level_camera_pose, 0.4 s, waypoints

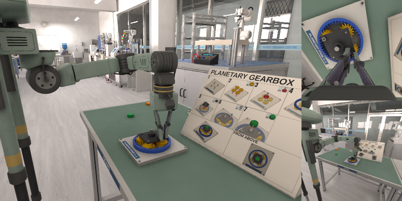R 42 292 613, 0 100 0, 98 0 21, 8. Base. Camera 354, 0 27 96, 100 0 0
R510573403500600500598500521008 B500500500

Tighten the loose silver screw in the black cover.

R509573404500600500579500438023
